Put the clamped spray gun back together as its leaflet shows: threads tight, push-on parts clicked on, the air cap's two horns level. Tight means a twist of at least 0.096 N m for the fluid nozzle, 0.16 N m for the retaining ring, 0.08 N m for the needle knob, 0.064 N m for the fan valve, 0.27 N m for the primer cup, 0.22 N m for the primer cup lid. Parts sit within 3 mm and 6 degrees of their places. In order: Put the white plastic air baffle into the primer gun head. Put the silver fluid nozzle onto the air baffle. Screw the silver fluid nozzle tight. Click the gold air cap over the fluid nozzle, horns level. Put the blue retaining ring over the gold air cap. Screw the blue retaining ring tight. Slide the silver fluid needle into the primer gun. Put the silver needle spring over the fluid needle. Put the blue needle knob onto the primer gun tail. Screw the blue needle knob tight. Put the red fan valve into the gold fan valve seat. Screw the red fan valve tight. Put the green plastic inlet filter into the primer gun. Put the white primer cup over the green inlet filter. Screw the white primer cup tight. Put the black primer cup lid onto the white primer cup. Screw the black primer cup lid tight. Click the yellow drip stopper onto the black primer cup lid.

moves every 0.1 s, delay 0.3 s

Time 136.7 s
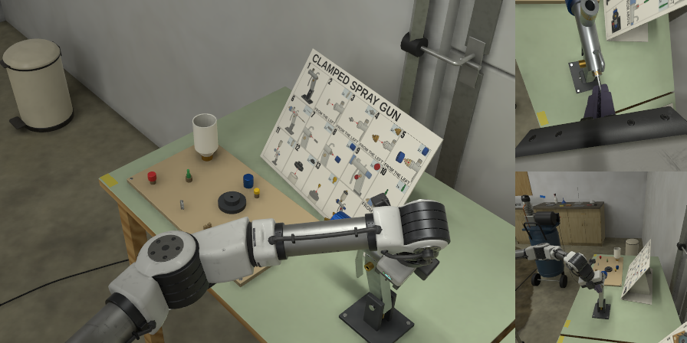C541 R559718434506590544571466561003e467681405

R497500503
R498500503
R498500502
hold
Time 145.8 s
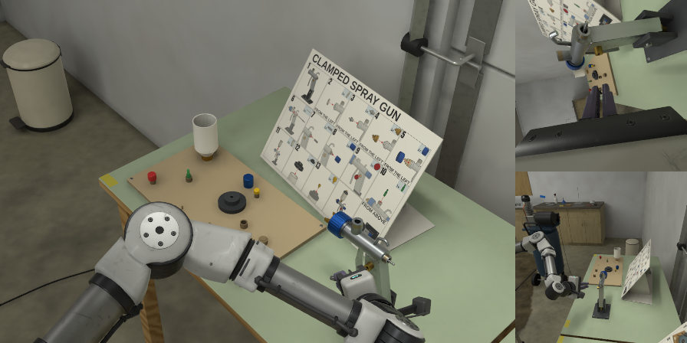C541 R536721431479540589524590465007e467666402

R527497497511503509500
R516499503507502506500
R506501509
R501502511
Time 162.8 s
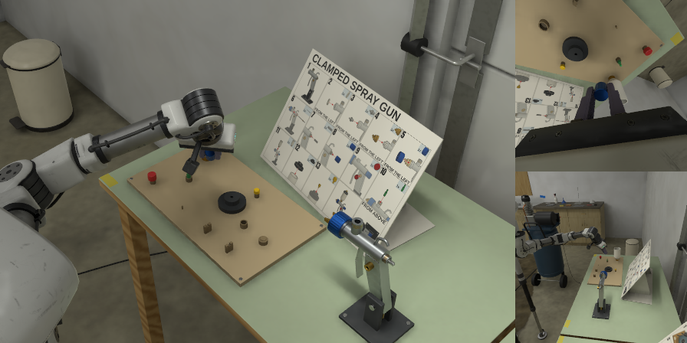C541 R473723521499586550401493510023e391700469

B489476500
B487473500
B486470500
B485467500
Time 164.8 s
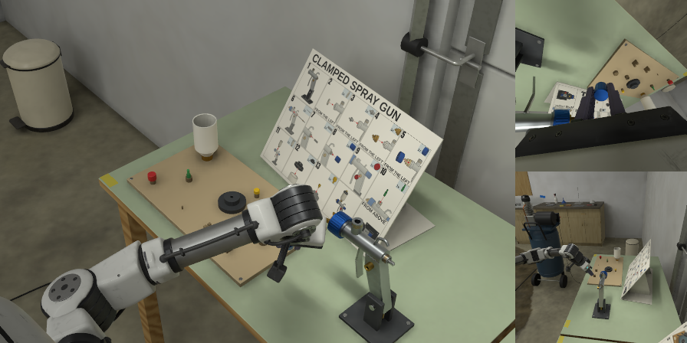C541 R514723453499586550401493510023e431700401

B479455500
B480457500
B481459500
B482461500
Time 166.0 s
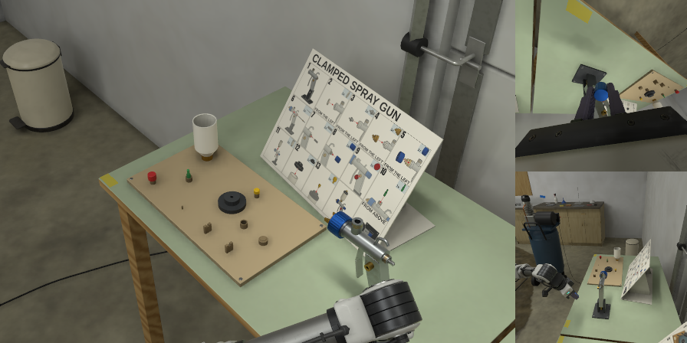C541 R541723407499586550401493510023e459700355

B494488500
B496492500
B498495500
hold
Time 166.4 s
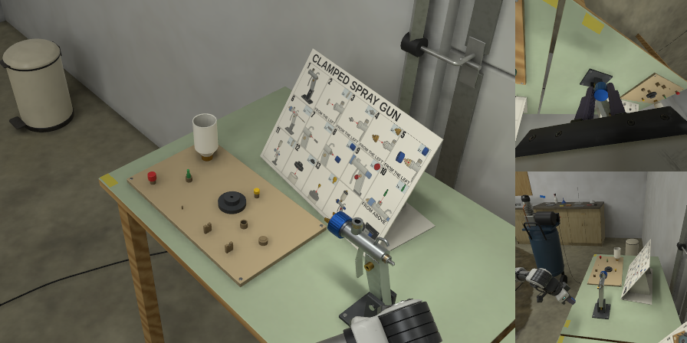C541 R545723400499586550401493509023e463700348

hold
hold
hold
hold
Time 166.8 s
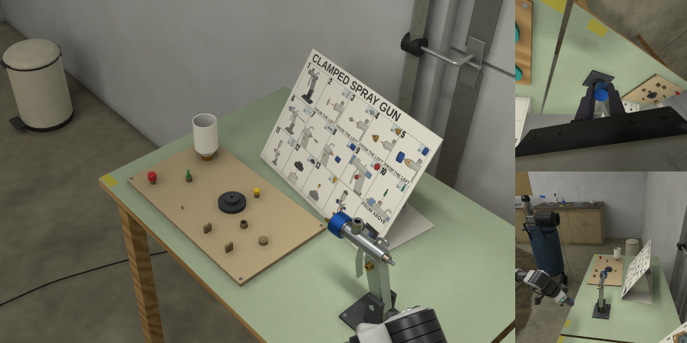C541 R547723397499586550401493509023e464700345

R502500501499497499500
R505499503499493497500
R510498507500486495500e517494505
R514497511503479495500e522484507
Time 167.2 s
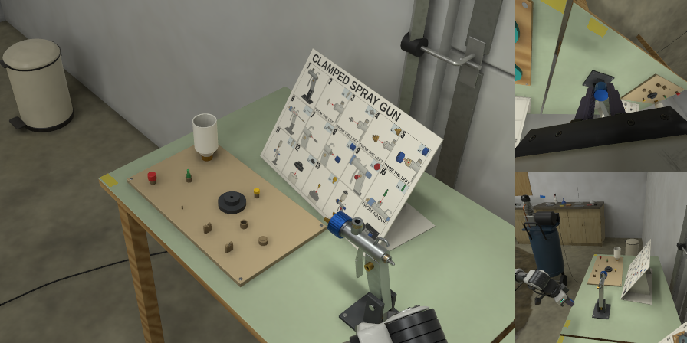C541 R547723398499586550401493509023e464700346

R517495517509471496500e532481508
R518494522516466498500e542475508
R518492525524463500500e551475506
R516490527531462501500e556481503
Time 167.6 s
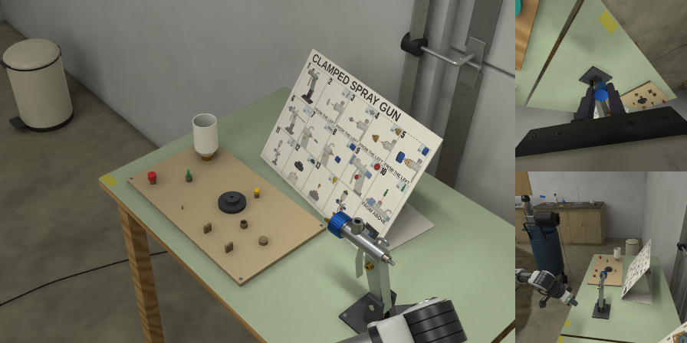C541 R551723401492586551401499487023e470697347

R514490526537465501500
R512490525541470501500
R510489523544476501500
R509489522544481500500e547509490
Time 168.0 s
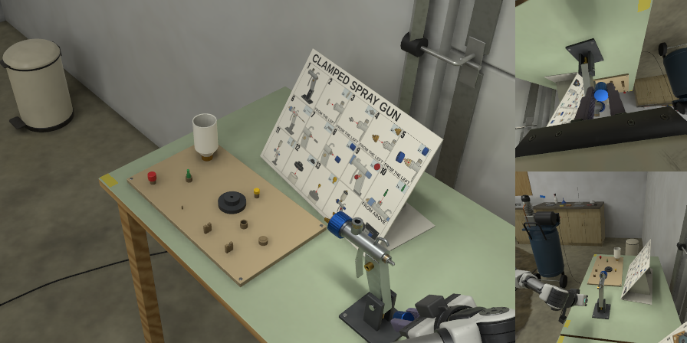C541 R558720411463566566420513442023e489689349

R508491519540488500500e539513490
R506493516533493501500e530516490
R502498513523497501500
R499499512514499501500
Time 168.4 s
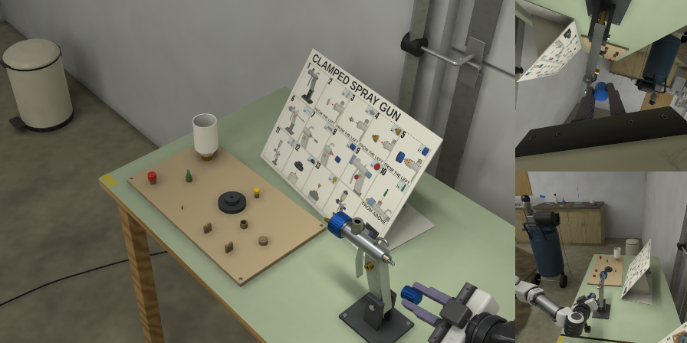C541 R562715420440523576440550438023e510691347

R497501511507500500500
R496502510
R497502507500500500500
R498501504
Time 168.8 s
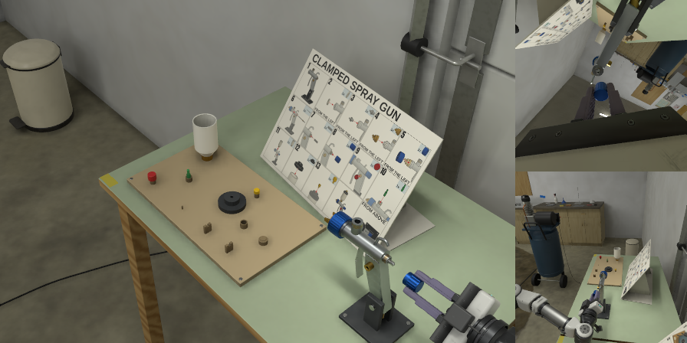C541 R563714426436500577442566452023e519696343

hold
hold
hold
hold
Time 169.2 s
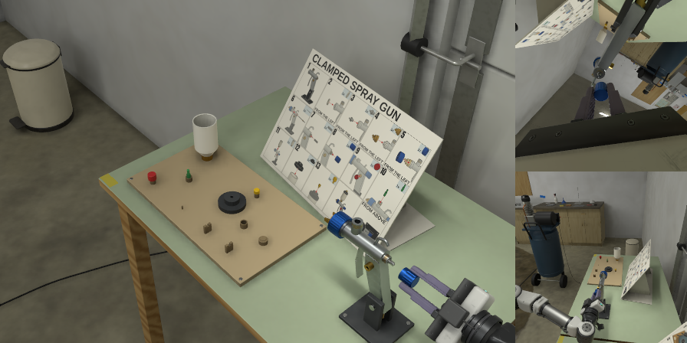C541 R562715428436500577443567453023e520697343

hold
R500501501
R500501502
R500502503
R500502504
R500503505
R500503505
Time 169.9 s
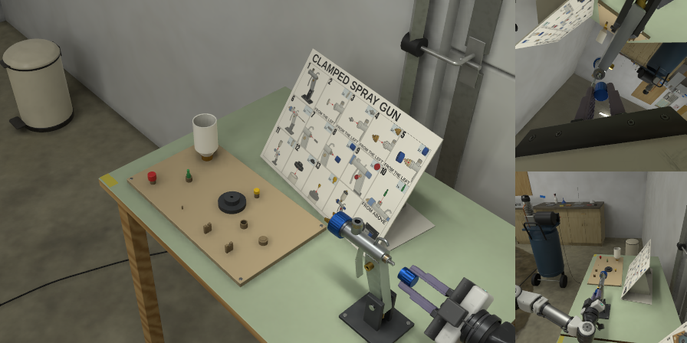C541 R562715429436500577443567453023e520697343

R499503505
R498502505
R498501506
R498501505
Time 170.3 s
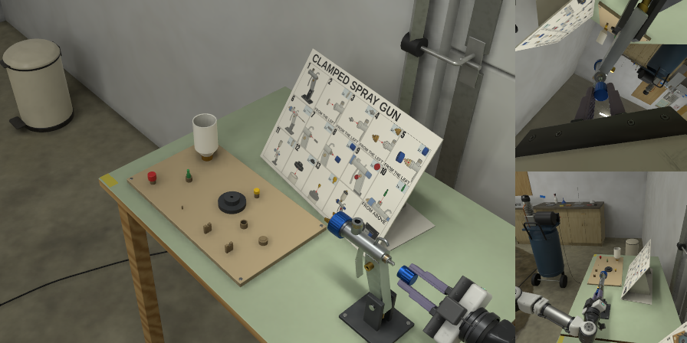C541 R562716431436500577443567452023e521698342

R498501505
R497501505
R497500505
R496500504
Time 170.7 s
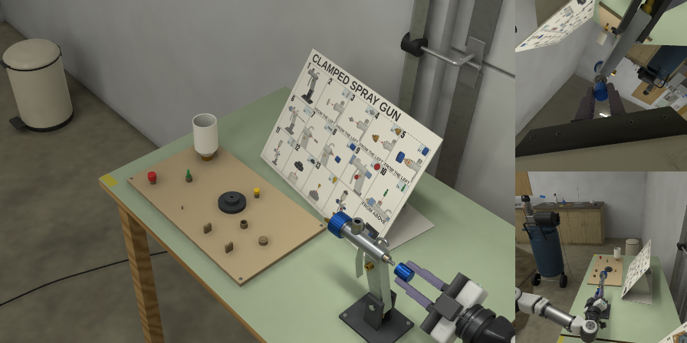C541 R561717433436500577443567452023e522699342

R496499504
R496500504
R496500505
R496500504
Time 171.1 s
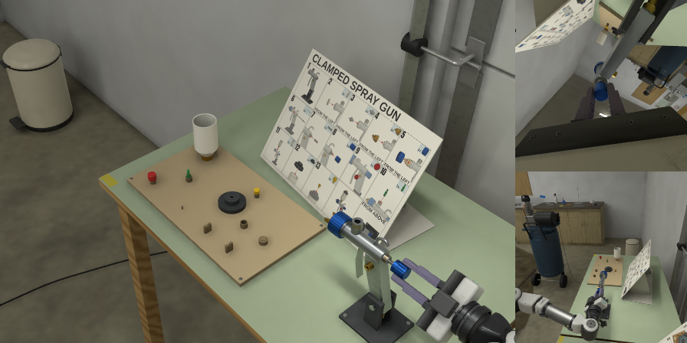C541 R559717434436500577443567452023e522699342

R496500504
R496500504
R496500505
R497500505
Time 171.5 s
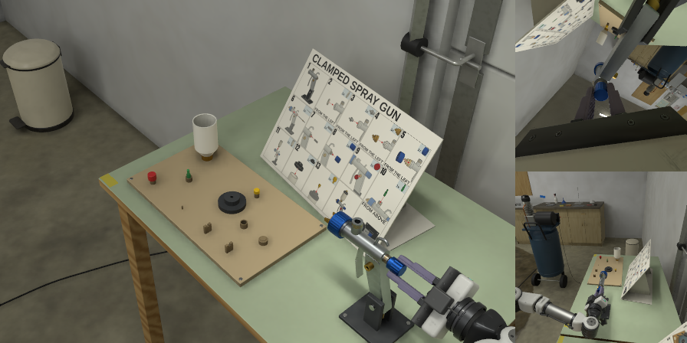C541 R558717436436500577443567452023e521699342

R496500504
R497500502
R497500503
hold
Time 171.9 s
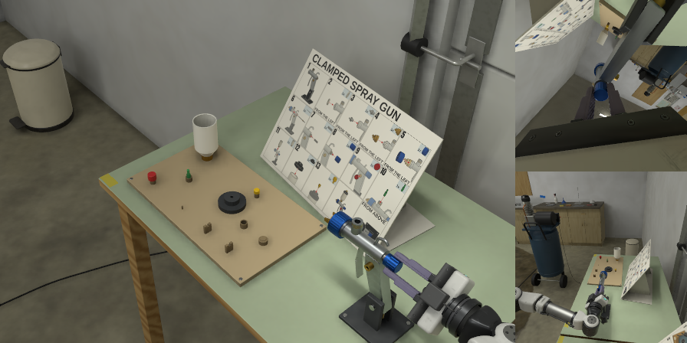C541 R557717438436500577443567453023e521699342

hold
R498500502485499517500
R498500501470499535500e504492500
R499500501461500545500
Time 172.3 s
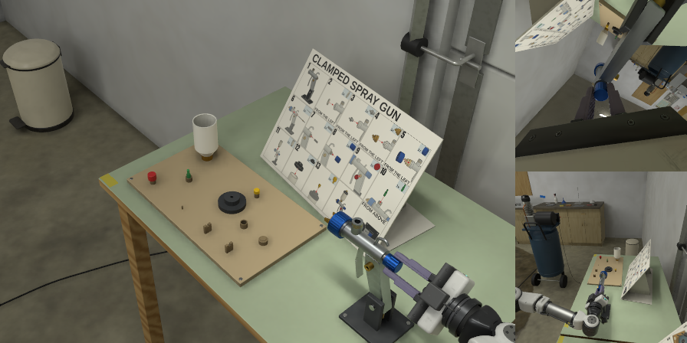C541 R557717438436500577442567453023e521699342

R500500500461500546500
R500499500461500546500e503488499
R500499501460500547500
R500499501460500547500
